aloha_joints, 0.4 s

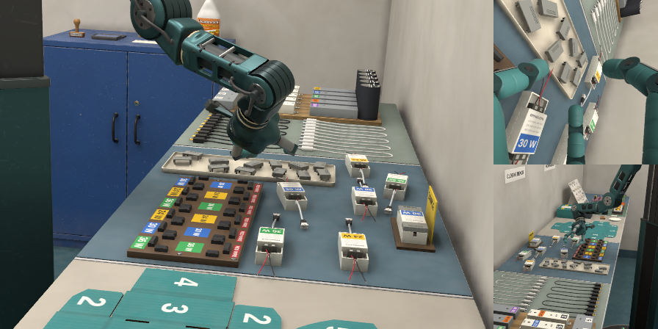R joints 66 18 59 22 -114 -74, 343 -197 107, 69 58 -44, 70 -36 62, 63, tips 0 -40 152, 34 20 152, -34 20 152. Torso joints 845. Base. Camera -401 -1352 462, 49 82 -28, 86 -50 5
[1.160, 0.317, 1.026, 0.376, -1.987, -1.297, 0.42, 0.000, -0.040, 0.152, 0.034, 0.020, 0.152, -0.034, 0.020, 0.152, 0.845, 0.000, 0.000, 0.000]

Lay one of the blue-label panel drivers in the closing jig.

[0.907, 0.465, 0.966, -0.106, -1.916, -1.158, 0.42, 0.000, -0.039, 0.152, 0.035, 0.020, 0.152, -0.034, 0.020, 0.152, 0.845, 0.000, 0.000, 0.000]
